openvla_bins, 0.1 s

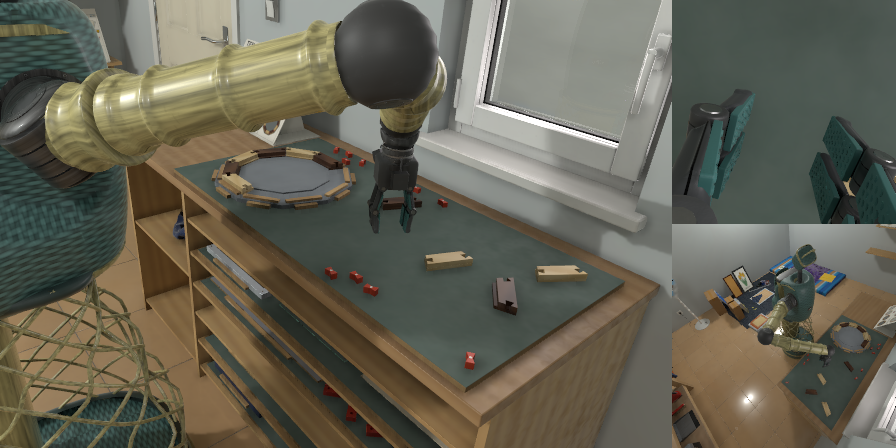R 116 -7 1183, -5 88 47, 99 -1 13, 54. Base. Camera 625, 5 -88 -46

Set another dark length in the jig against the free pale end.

144 134 118 128 133 130 124 128 128 128
